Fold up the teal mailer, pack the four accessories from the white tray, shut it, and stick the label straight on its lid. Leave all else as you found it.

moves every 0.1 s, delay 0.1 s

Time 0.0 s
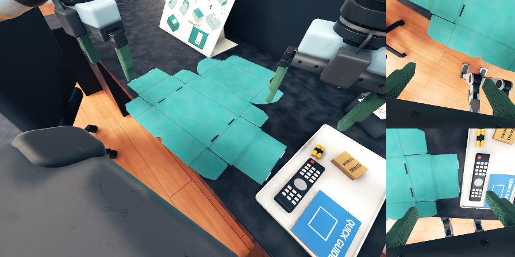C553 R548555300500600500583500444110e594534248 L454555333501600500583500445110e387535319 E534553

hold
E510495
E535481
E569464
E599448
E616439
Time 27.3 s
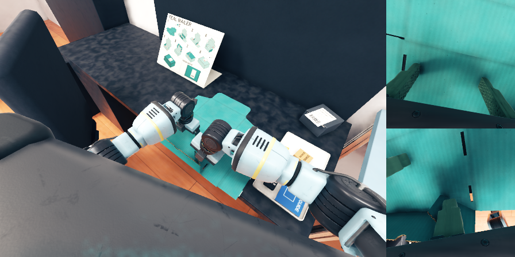C553 R504651328481597516575524438000e576590270 L493661365508599511577501436097e437607302 E521553

R482504494
hold
hold
hold
hold
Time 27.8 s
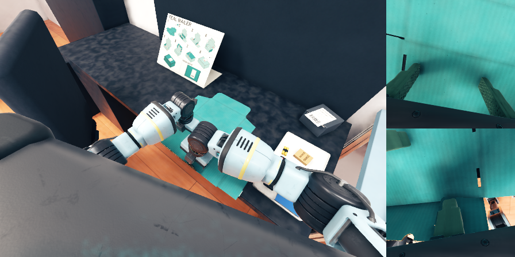C553 R498652325484598514575521438000e568590271 L493661365508599511577501436097e437607302 E521553

hold
R499502501
R499503501
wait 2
R500501502
R502500503e502496502 L499517497
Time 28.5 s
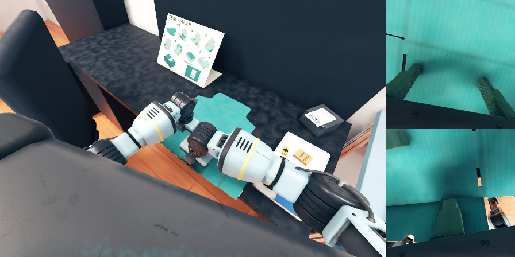C553 R498653325484598514575521438000e568591271 L493661365508599511577501436097e437607302 E521553

R513493507501500501500 L499510497
R524485511502500503500 L499503497
R526478507502500504500 L499501497
R522472501502500504500
R518468497502500503500
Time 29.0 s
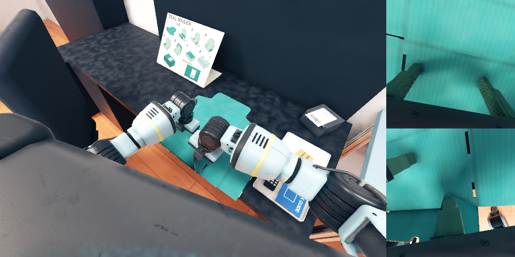C553 R506646327480597516575525438000e577588270 L493661363507599510576501435097e436607301 E521553

R518470496503500502540e527489495 L499501497499500500500
R529479495508502504540e538494485 L496499484498500501500
R541489495512503506540 L492497469496499503500
R546495500514504507540 L490498461496499504500
R545497510514504507540 L489499461496499503500
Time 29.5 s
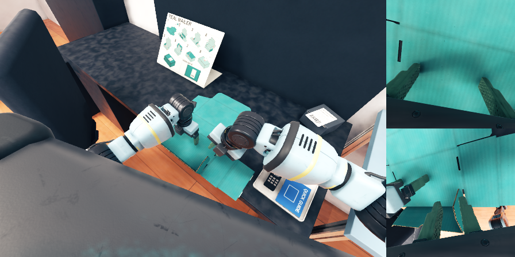C553 R521632325474592529571539441035e597585262 L491660356506600507576500436097e433609298 E521553

R539502525514504506540 L487504462495499503500
R531505536514504506540e513504484 L487506464495499504500
R523507533512503505500 L487505473
R516506524509502504500 L489503483e485502492
R508504513 L492502489499500500500
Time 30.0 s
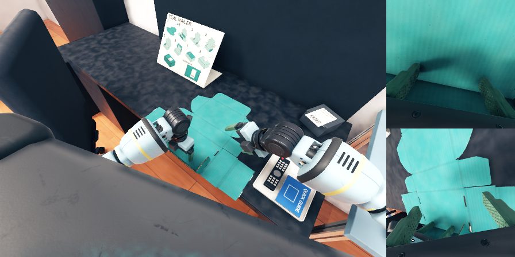C553 R540632339467578554561561449104e609587250 L485660338500600501577501437097e425614290 E521553

L494501492
L496501495
hold
L500501500
hold
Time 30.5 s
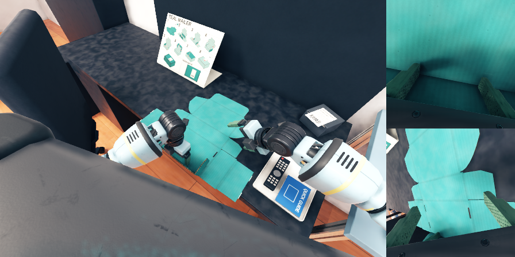C553 R542633342466575557559564451104e609588250 L482661334500600500577500437097e421615288 E521553

hold
hold
R500501499
R499500498
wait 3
R501511500 L501505501505499496500
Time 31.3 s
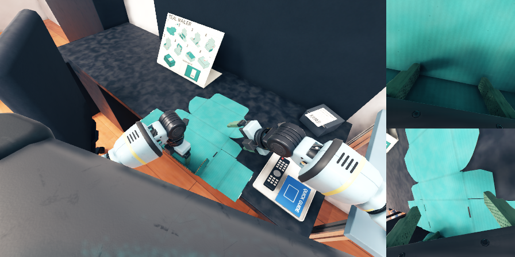C553 R542633342466575557559564451104e609588250 L482661334500600500577500437097e421615288 E521553

R501521501 L502508502509499491500
R500524501500499500500 L501508501511499490500
R500523501 L500507500511499490500
R501524502 L500507500511499490500
R500523502 L500507500510500490500
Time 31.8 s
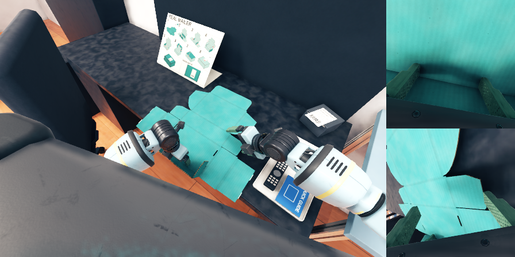C553 R543642342466575557560564452104e606591249 L483663335513598516578500437097e414616281 E521553

R496513504e494502504 L500504500505500494500
R492504507 L500503500501500498500
R491500509
R491501507500499500500 L500501500498500501500
R494500504 L500499499493500505500
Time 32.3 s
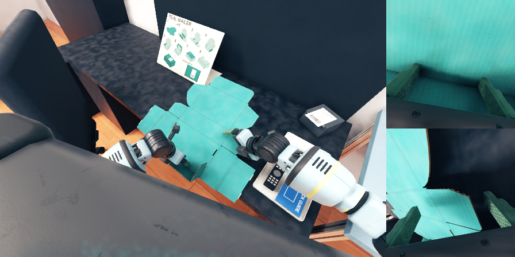C553 R540648345466575556560564451104e602593251 L483665335522594526578499437097e409617275 E521553

L500497499488500510500
L500496500485501512500
L501494502486501511473
L507487511
L512480522499501501500
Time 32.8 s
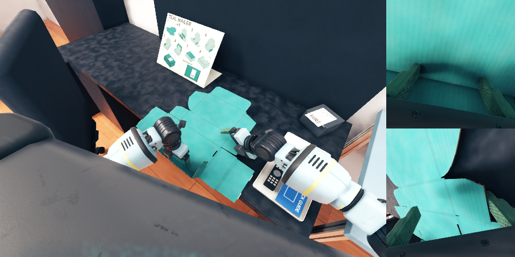C553 R538648346465575556560564452104e601593252 L482662335506600507578500438089e418615285 E521553

L511483532502500498500
L508490537503500498500
L507496539503500498500
L508499538503500497500
L508505528503500498500
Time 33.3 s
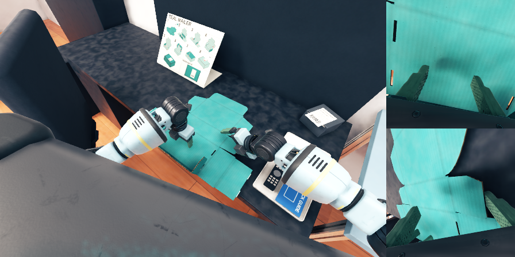C553 R538648346465575556560564452104e601593252 L488655352507599509578500438070e427611296 E521553

L508510516503500499500
R500500500 L505512507
L502510502
L500510500
R500501501 L500511500
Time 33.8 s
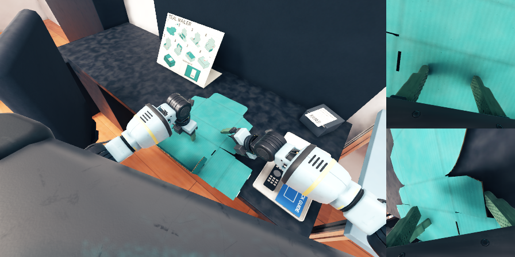C553 R538648346465575556560564452104e601593252 L491660361509599512578500438070e432609299 E521553

R499502501 L500511500
R498501502499500500494 L500514499
R495493506497499499500 L500515499
R491484512494498497481
R489485514493498497500
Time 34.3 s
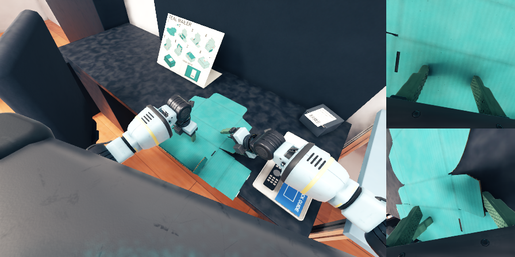C553 R538648347465576555561563451098e600592255 L491661362509599513578501438070e433609300 E521553

R488490514493498497485
R490495513493497496500
R490496514494498496485
R490500513494499496500
R489504513494499495485
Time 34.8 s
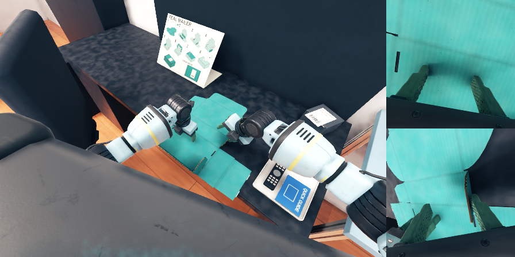C553 R532643353469585543567551446055e591586266 L491661362509599513578501438070e433609300 E521553

R489508512494499494500
R489511512495500494495
R488516513496500494500
R487520514496500494500
R489522511496501495500
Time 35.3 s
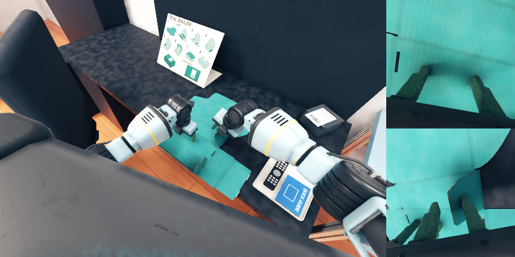C553 R525648359477592533572539443036e574583275 L491661362509599513578501438070e433609300 E521553

R492523509497501496500
R495519506498500497500
R498510504
hold
L500515499
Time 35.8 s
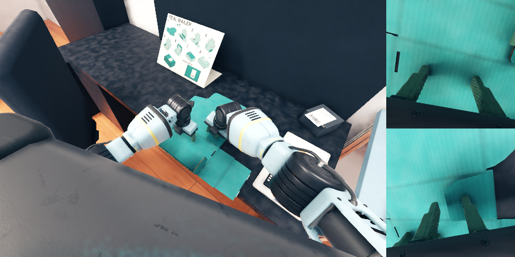C553 R521657362484595528574531440036e553581278 L491661362509599513578501438070e433609300 E521553

hold
R500497503501500501500
R498487502503500503500
R501479500503500504500e539501498
R508480495503500504500e544500495
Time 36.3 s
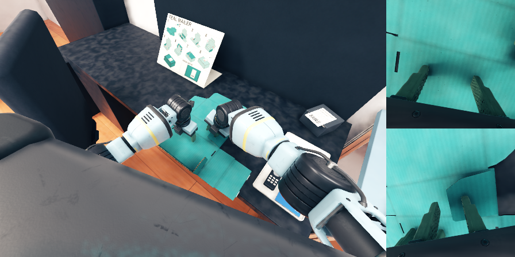C553 R520653362482593531574534441036e558581277 L491661362509599513578501438070e433609299 E521553

R516489489499500499494e534498496
R528502481489501486500
R529505480484501479500
R521498486485500481500
R513494493489500486492
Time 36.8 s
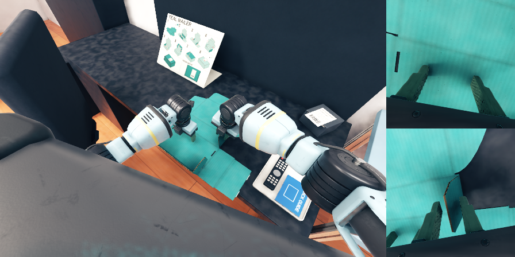C553 R531649353500598518577511438030e569578278 L491661362509599513578501438070e433609300 E521553

R505496497
R501500500498500498492
hold
R500501502500500500494
hold
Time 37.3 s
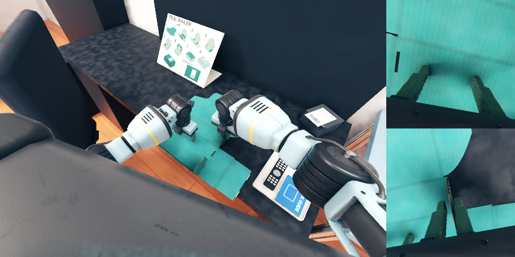C553 R534647352509599511578500437008e563575280 L491661362509599513578501438070e433609300 E521553

R500501502500500500497
hold
hold
hold
R500501502500500500497
hold
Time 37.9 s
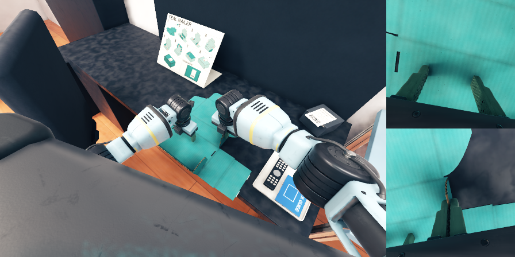C553 R534647352509599511578500437002e564575280 L491661362509599513578501438070e433609300 E521553

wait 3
R501501503
hold
hold
R498499500
R495497496
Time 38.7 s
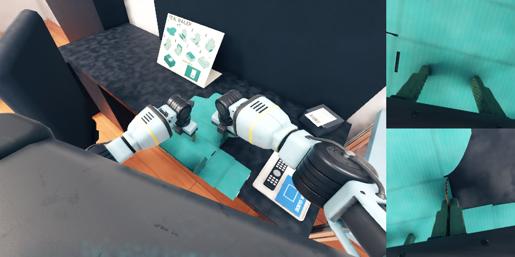C553 R534647352509599511577500437002e563575280 L491661362509599513578501438070e433609300 E521553

R489494490499499501500
R483493483
R480496479
R479500478e508502498
R478505478
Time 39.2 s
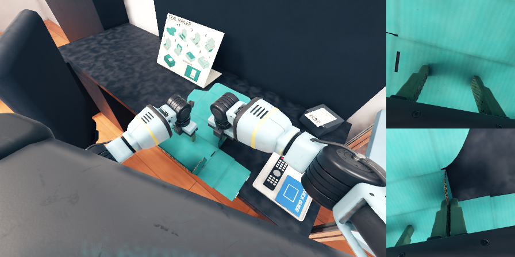C553 R529645346511598513577500436003e568576279 L491661361509599512578501437070e433609299 E521553

R478510478
R479515478
R481520480
R483524483
R486526486
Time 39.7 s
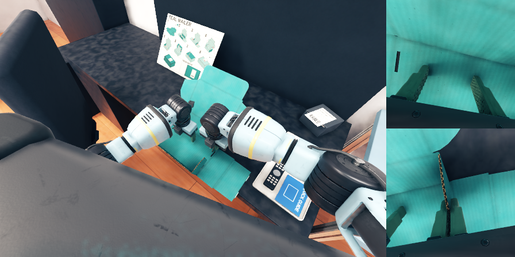C553 R521648337511598513577500436003e570579277 L491661362509599513578501437070e433609300 E521553

R491526492
R496525498
R500525502
R503525504
R503519504
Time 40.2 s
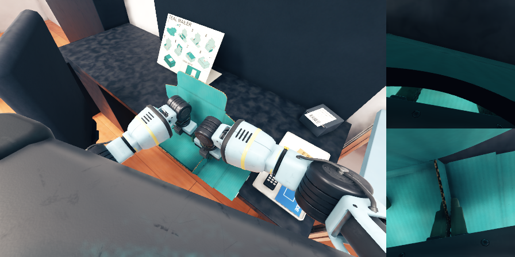C553 R517657333509599512577500436003e567585275 L491661362509599513578501438070e433609300 E521553

hold
R503517504
hold
L499513499498500500460
L498504497498500500460
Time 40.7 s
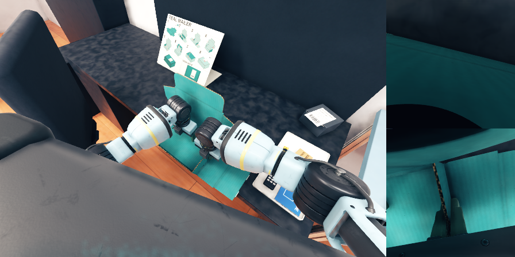C553 R517658333509599512577501436003e566585275 L491661363509599513578501438070e433609300 E521553

L496490495499500499460
L495469494499501498460
L493452495500501496462
R503512500499499500500 L486452499500503491500
L477459506501505486500
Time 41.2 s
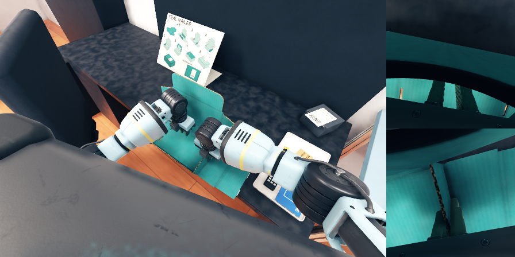C553 R517659333509599512577501437002e565585275 L489648359512598513578499437010e427609299 E521553

L468474517501505483500
L461489526501505483500
L458497530501505483500
L457500531501506483500
L458501532502506484500
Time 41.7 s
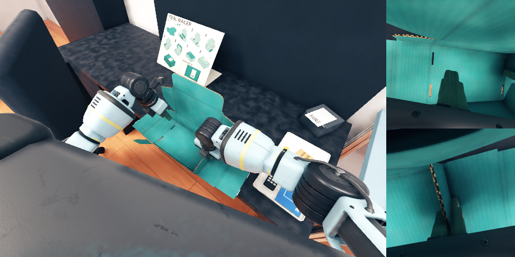C553 R517659333509599512578501437002e566585274 L471635368542590513568478430000e410605297 E521553

L461502533502505484500
L477506533501504486500
L494511533501504488500
L503514531501503490500
L508514525501502494500
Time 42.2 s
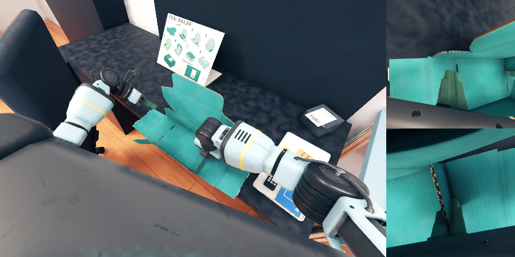C553 R517659333509599512578501437002e566585274 L455636385567573510552463423000e410599303 E521553

L513514519501501497500
L515513517
L514513517500501499500
L520514514500501499500
L534517506
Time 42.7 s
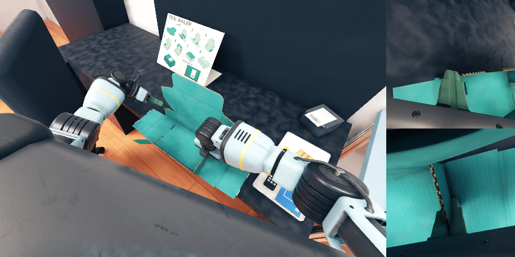C553 R517659333509599512578501437002e565585275 L461643396574567509546460421000e423590316 E521553

L532519496497500502500
L505514483491501505500
L483508473486502508500
L481507467484501513500
L492507464484499516500
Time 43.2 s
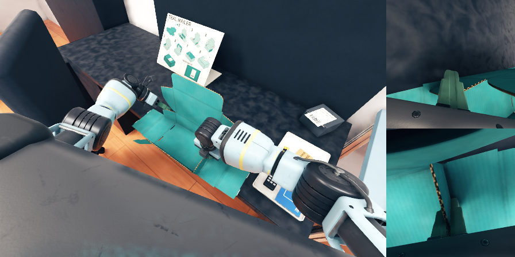C553 R517659333509599512578501437002e565585274 L468649390569572500548454425000e428590316 E521553

L504507464486498517500
L512507468491498516500
L519505474499498511500
L526505478505498506500
L535506482507499502500
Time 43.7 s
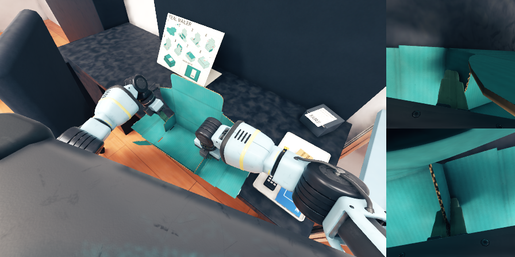C553 R517659333509599512578501437003e566585274 L469651374547588489564458436000e421601306 E521553

R500511499 L539507491511498502500
L535502505519495504500
L528500509520494504500
L516499506512497501500
hold
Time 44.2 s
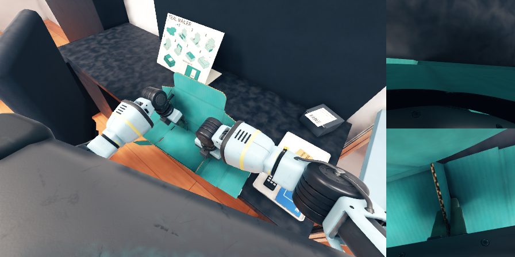C553 R518659334509599512577501436003e565585274 L487653370539591516571481433000e423609298 E521553

hold
hold
L488498500490502498500
L477493496481503496500
L472485498482503495500
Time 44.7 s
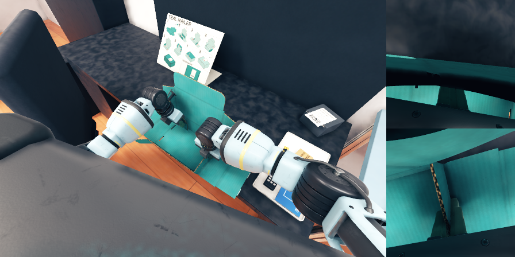C553 R517659334509599512577501436003e565585274 L484652370541591509570475433000e423609298 E521553

L474479501487503496500
L476475506491503497500
L478474507494502498500
L469477498497500501500
L458483485499499503500
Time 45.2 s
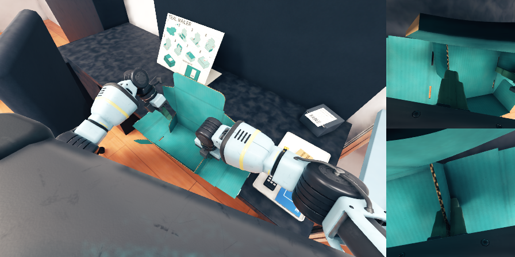C553 R517659334509599512577501436003e565585274 L471639370547588491565459437000e418601305 E521553

L456495471501499504500
L461504462501500504500
L464509458500500503500
L464510459501499503500
L466517461501499504500
